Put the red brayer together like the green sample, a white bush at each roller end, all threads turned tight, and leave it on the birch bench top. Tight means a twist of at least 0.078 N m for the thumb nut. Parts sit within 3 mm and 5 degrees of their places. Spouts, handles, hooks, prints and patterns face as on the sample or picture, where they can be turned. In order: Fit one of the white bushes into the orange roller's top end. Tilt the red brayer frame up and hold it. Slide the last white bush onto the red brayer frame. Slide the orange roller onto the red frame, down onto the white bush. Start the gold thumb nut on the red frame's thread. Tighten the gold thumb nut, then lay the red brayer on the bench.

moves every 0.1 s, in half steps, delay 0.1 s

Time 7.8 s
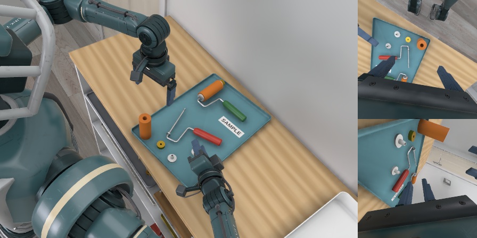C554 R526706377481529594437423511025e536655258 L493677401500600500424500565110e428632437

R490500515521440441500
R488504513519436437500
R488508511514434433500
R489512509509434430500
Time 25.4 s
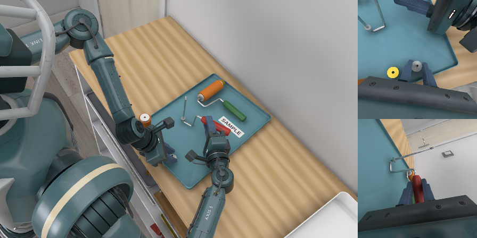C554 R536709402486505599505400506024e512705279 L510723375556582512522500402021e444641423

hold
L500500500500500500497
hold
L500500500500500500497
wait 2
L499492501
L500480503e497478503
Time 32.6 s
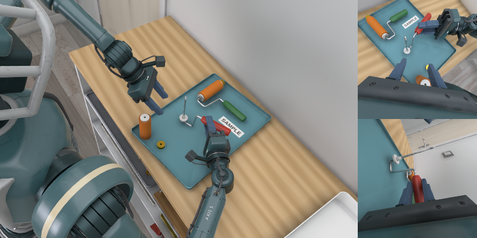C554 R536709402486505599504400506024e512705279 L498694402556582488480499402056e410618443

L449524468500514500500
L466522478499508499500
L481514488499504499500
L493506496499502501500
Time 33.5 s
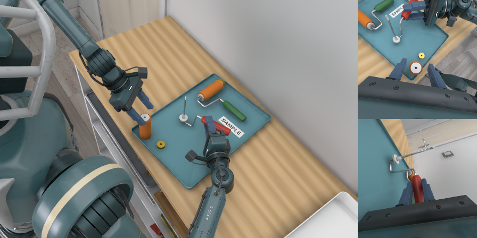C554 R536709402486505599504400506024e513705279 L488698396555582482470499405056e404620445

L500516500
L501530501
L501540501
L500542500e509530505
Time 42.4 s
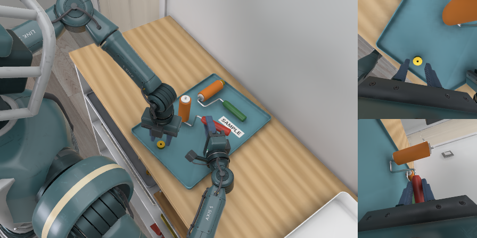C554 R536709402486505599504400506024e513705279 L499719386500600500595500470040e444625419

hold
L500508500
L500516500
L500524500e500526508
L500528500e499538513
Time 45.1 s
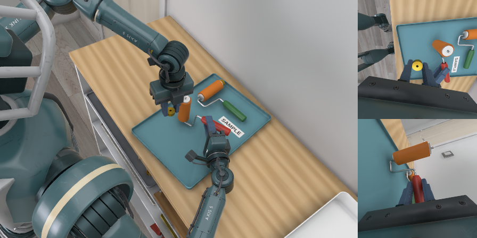C554 R536709402486505599504400506024e513705279 L507687394501600499588500548026e439611418

L554508559500440500500
L550522555500446500500
L538524542501462499500
L523518526501476499500
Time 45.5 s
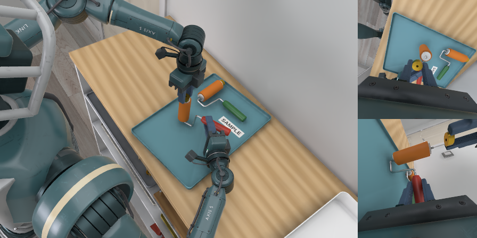C554 R536709402486505599505400506024e513705279 L518687406500600499558501581026e445617415

L512508511
L503504503
L500500500500500500500
hold
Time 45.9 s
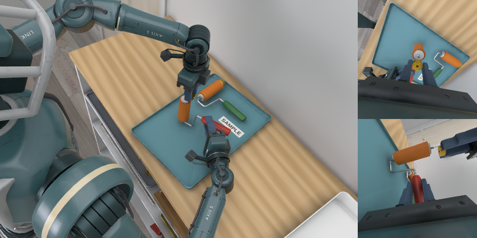C554 R536709402486505599504400506024e513705279 L521689409501600499549500587026e447620413

hold
L497500500500496500500
L496500502500492500500
L493500505501484499500
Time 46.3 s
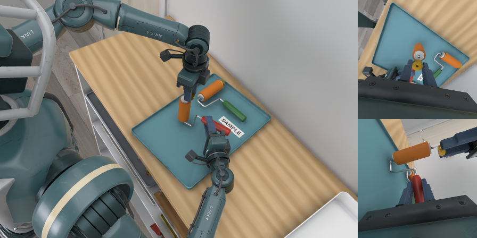C554 R536709402486505599505400506024e513705279 L521689409501600499547500588026e447620413

L489502506501478499500
L485504508500476500500
L488506508500476500500
L492506506501482501500
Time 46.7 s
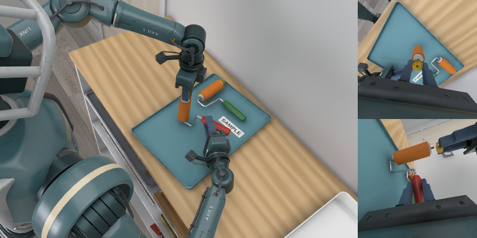C554 R536709402486505599504400506024e513705279 L518690411501600500533500594026e445618415

L495508503501490501500
L497510500
L500510500
hold
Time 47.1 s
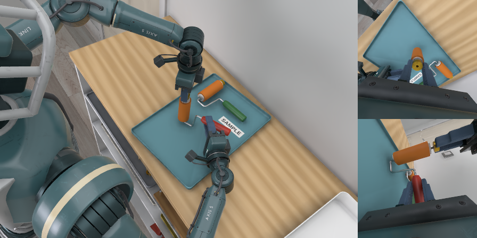C554 R536709402486505599504400506024e513705279 L517692411501600501526499596026e445618415

L500504500
L500502500
hold
hold
hold
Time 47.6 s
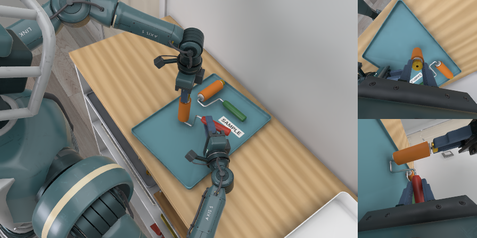C554 R536709402486505599505400506024e513705279 L518693411501600500527499596026e445619416

L500500500500520500500
L500504500500558500500
L500506500500584500500
L500506500501594501500
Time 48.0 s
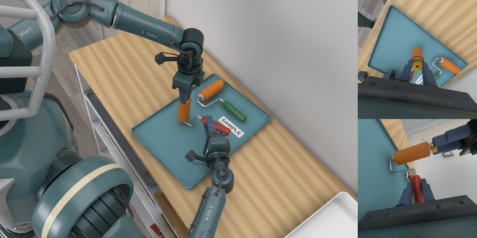C554 R536709402486505599504400506024e513705279 L518693411501600500552499586026e445620416

L501506501501594501500
L501506501501594501500
L501504501501596501500
L500504500501596501500
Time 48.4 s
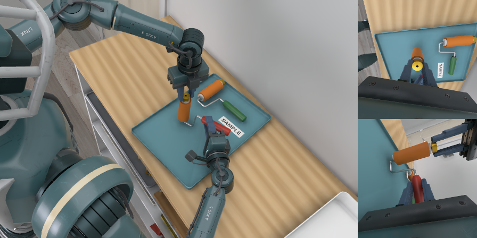C554 R536709402486505599505400506024e513705279 L518693411501600500594499533026e444622418

L500504500501594501500
L500504500501594501500
L501504501501594501500
L501504501501596501500
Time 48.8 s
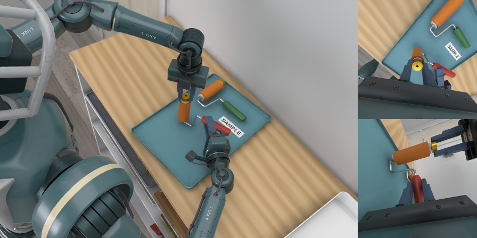C554 R536709402486505599505400506024e512705279 L518693411501600500593499464026e444625420

L500504500501596501500
L500502500501594501500
L500502500501594501500
L500504500501594501500
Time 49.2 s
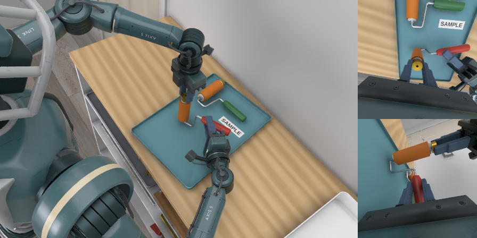C554 R536709402486505599505400506024e512705279 L518693411501600500549499413026e444627421

L500504500501594501500
L500504500501596501500
L500504500501596501500
L500504500501594501500
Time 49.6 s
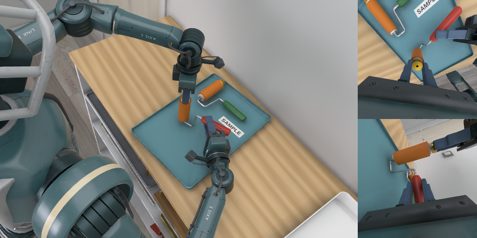C554 R536709402486505599505400506024e512705279 L518693411501600500481500402026e443629422

L500504500501594501500
L500504500503594500500
L500502500503594500500
L500502500501596501500
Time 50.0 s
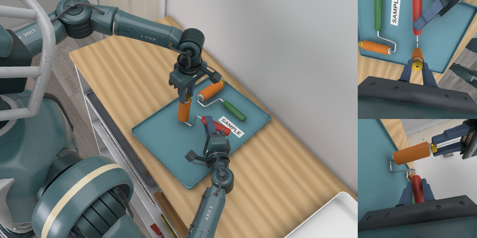C554 R535709402486505599504400506024e512705279 L518693411502600500423501436026e443631422

L500504500501596501500
L500504500503594500500
L500504500503594500500
L500502500501594501500
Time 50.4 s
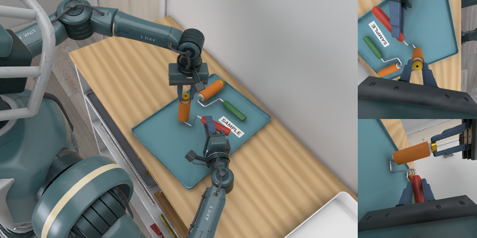C554 R535709402486505599504400506024e512705279 L518693411501600500400501501026e443633423

L500502500501596501500
L500504500501596501500
L500504500501594501500
L500502500501594501500
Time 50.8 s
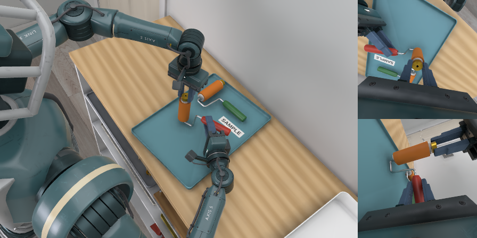C554 R536709402486505599504400506024e512705279 L518693411501600500424501565026e443634423

L500502500501594501500
L500502500501592501500
L500504500501574501500
L500502500501548501500
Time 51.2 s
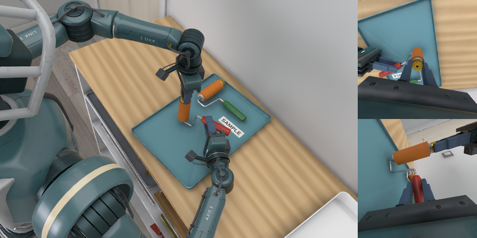C554 R536709402486505599504400506024e512705279 L518693411501600500481500598026e443635424

L500502500500524500500
hold
hold
L500504500500454500510
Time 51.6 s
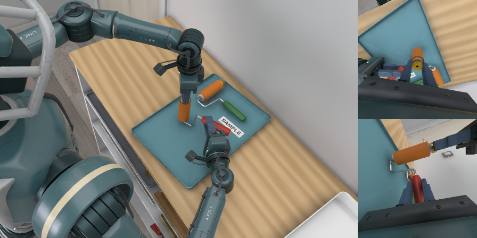C554 R536709402486505599504400506024e513705279 L518693411502600500497500600026e443636424

L503504500500408500509
L503504500500388500500
L501500501500388497500
L500500500500388497500
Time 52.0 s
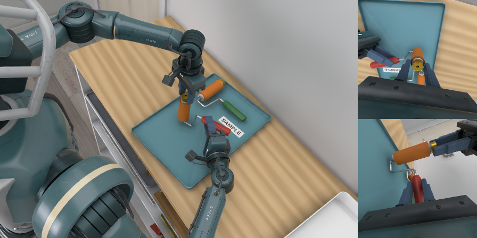C554 R536709402486505599504400506024e513705279 L518694411501600501439500579035e443636423

L500500500499388499500
L501500499499388499500
L500498500499388499500
L500498500500388497500
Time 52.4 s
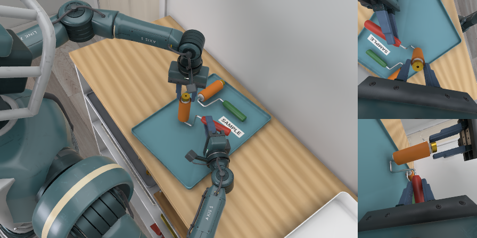C554 R536709402486505599504400506024e513705279 L518694411501600500400501509035e443635423

L500500500501388499500e501486496
L500500500499388499500
L500500500499388499500
L499500501499388499500
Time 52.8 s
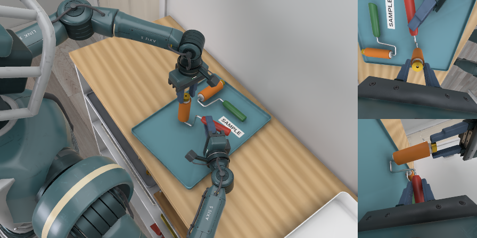C554 R536709402486505599504400506024e513705279 L518694411501600500426501433035e443633422

L500500500499388499500
L500500500500388497500
L500500500501388499500
L500500500500388500500
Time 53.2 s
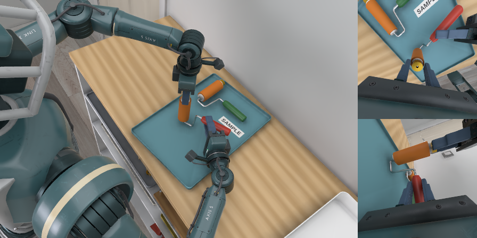C554 R536709402486505599504400506024e513705279 L518694411502600501499501400035e443631422

L500500500499388499500
L500500500499388499500e498486496
L500498500500388497500
L500498500500388497500
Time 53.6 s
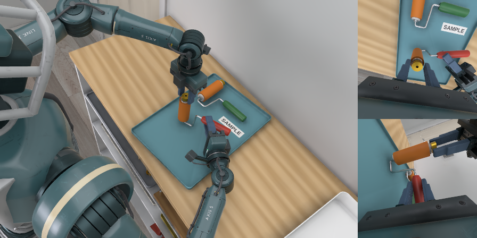C554 R536709402486505599504400506024e513705279 L518694411501600501573500431035e444629421

L500500500499388499500
L500500500499388499500
L500500500499388499500
L500500500499388499500
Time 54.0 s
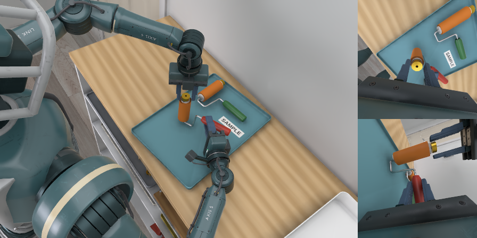C554 R536709402486505599504400506024e513705279 L518694411502600501600498507035e444627421

L500500500499388499500
L500500500500388500500
L499500499500394500495
L500500500499424499500
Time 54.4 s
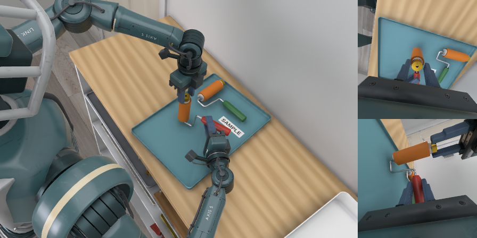C554 R536709402486505599504400506024e513705279 L518694411501600501563499578035e444625419

L500500500
L500500500500530500495
L500500500501584501500
L500500500501610501495
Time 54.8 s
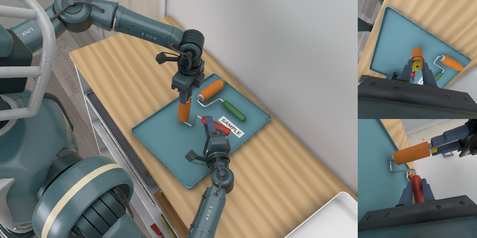C554 R536709402486505599504400506024e513705279 L518694411501600500559499581026e444624419

L500500500501614501500
L499500501501614501500
L500500500501614501500
L500500500500614503500
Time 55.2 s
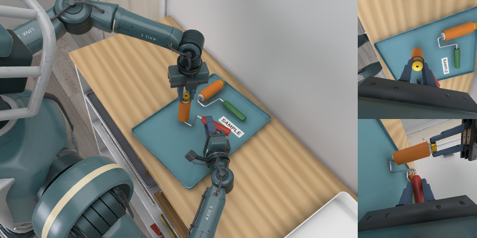C554 R536709402486505599505400506024e513705279 L518694411502600501599498511025e444627421

L500500500500614503500e500504500
L500500500501614501500
L500500500501614501500
L500500500501612501500
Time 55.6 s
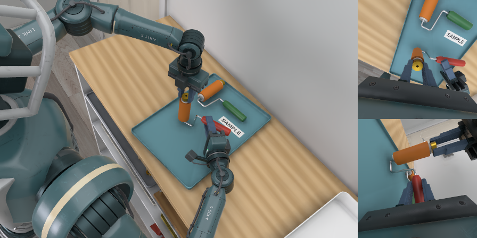C554 R536709402486505599505400506024e512705279 L518694411501600500574499433025e444628421

L501500501501612501500
L500500500501614501500
L500500500501614501500
L500500500501614501500
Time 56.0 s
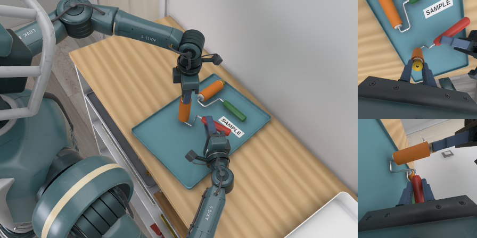C554 R536709402486505599505400506024e512705279 L518694411501600501501501400025e444631422

L500500500501614501500
L501500499500614500500
L501500499500614500500
L501500499500614503500
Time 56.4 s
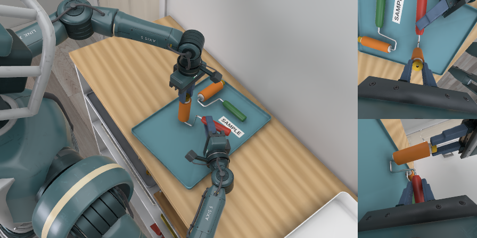C554 R536709402486505599505400506024e512705279 L518694411501600501426502432025e443633423

L501500499500614503500
L501500499501614501500
L499500499500614500500
L500500500500614503500
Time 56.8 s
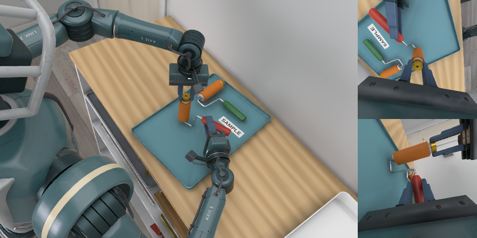C554 R536709402486505599505400506024e512705279 L518694411502600501400501509025e443634423

L500500500500614503500
L501500499501614501500
L499500499501614501500
L500500500500614503500
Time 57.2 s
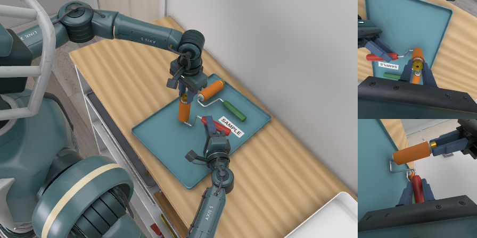C554 R536709402486505599505400506024e512705279 L518694411502600501440500580025e443636423

L500500500500608503500
L500500500501578501500
L500500500500544500500
L500500500500520500500
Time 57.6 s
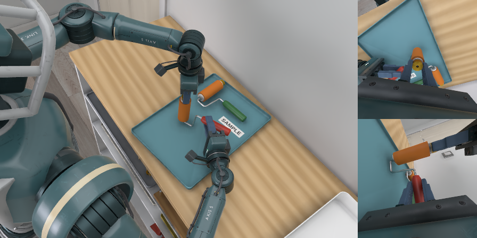C554 R536709402486505599504400506024e512705279 L518694411501600500502499600025e443637423

hold
hold
L500500500500452500510
L500500500500406497500
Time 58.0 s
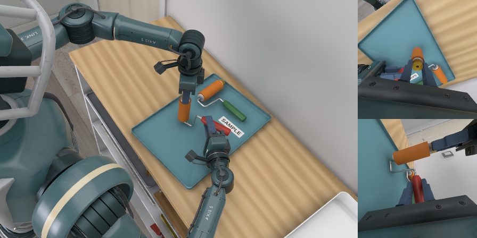C554 R536709402486505599504400506024e512705279 L518694411501600500504500600025e443637423

L500498500500388497500
L500498500499386499500e503488497
L500500500499386499500
L500500500499386499500
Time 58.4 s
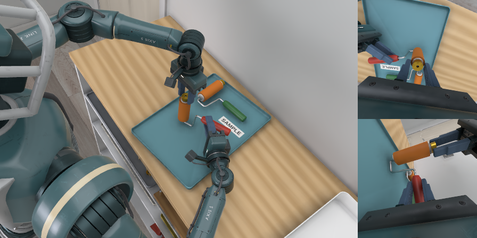C554 R536709402486505599504400506024e513705279 L518694411501600501430501571035e443635423

L500500500499386499500
L500500500500386500500
L500500500500386500500
L500500500500386497500
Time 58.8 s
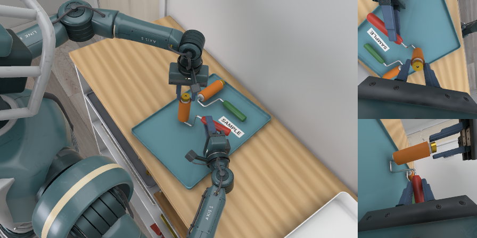C554 R536709402486505599504400506024e513705279 L518694411501600501400501496035e443634423

L500500500500386497500
L500500500499386499500
L500500500499386499500
L500500500500386497500
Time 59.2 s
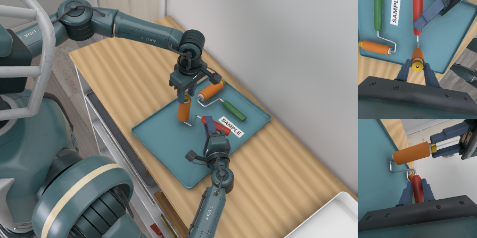C554 R536709402486505599504400506024e513705279 L518694411501600500436501423035e443633423

L500500500500388497500e500484497
L500500500499388499500
L500500500499386499500
L500500500499386499500
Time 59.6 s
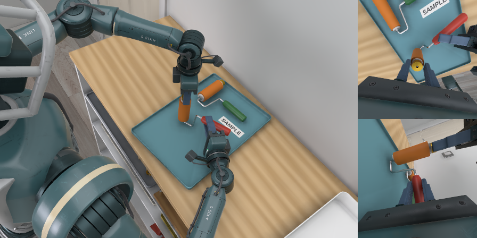C554 R536709402486505599504400506024e513705279 L518694411501600500514500401035e443631422

L500498500499386499500
L500500500500386500500
L500500500500386500500
L500500500500386497500
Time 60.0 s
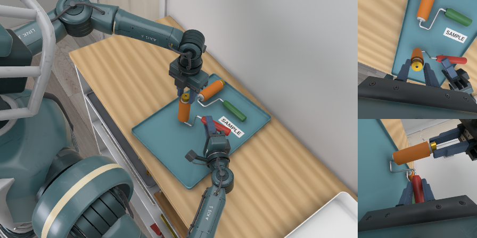C554 R536709402486505599504400506024e513705279 L518694411501600501583500444035e444629421

L500500500500386497500
L500500500499386499500
L500500500499386499500
L500500500499386499500
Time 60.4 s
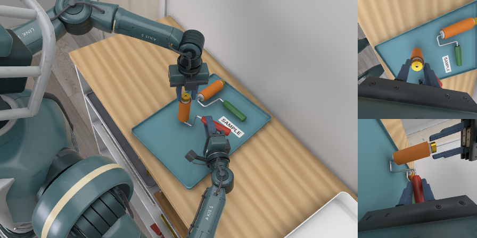C554 R536709402486505599504400506024e513705279 L518694411501600501597499524035e444627421

L499500499499386499500e504482490
L500500500500392500495
L500498500500422500500
L500498500500462500500
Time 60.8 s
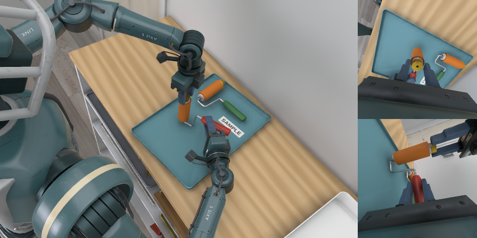C554 R536709402486505599505400506024e513705279 L518694411501600501551499586035e444624419

L499500501500526500500
L500502500500582500500
L500502500500608500500
L500500500501614501495
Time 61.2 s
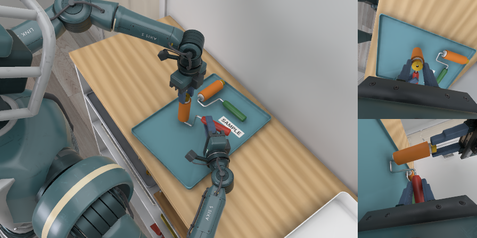C554 R536709402486505599504400506024e513705279 L518694411501600500574499568030e444624419

L500500500501614501500
L500500500501614501495
L500500500501614501500
L500500500501614501500
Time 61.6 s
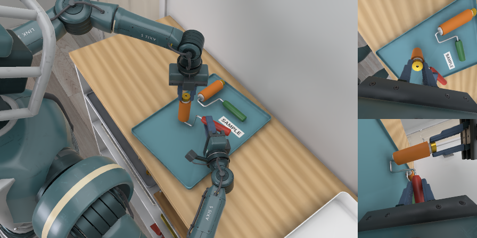C554 R536709402486505599505400506024e513705279 L518694411502600501600498491026e444627421

L500500500501612501500
L500500500501614501500
L500500500501614501500
L500500500503614503500
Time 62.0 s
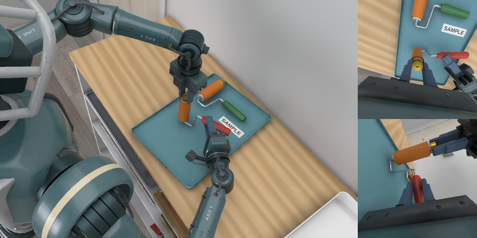C554 R536709402486505599505400506024e513705279 L518694411502600500560499420026e443630422

L500500500503614503500
L500500500501614501500
L500500500501614501500
L500500500501614501500
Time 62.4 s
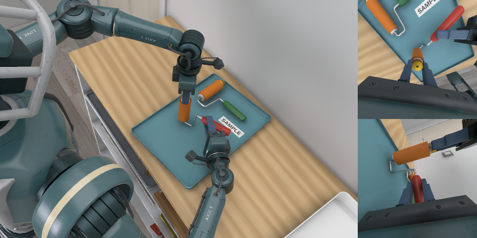C554 R536709402486505599505400506024e512705279 L518694411501600500481501402026e443632422

L501500499501614501500
L501500499501614501500
L501500499501614501500
L500500500501614501500
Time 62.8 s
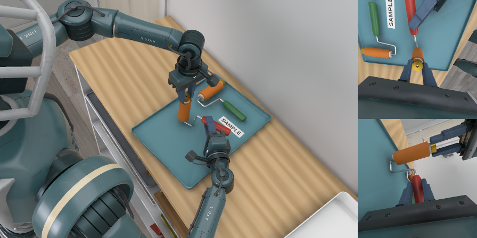C554 R536709402486505599505400506024e512705279 L518694411501600501414502449026e443634423

L500500500500614503500
L500500500500614503500
L501500499501614501500
L500500500501612501500
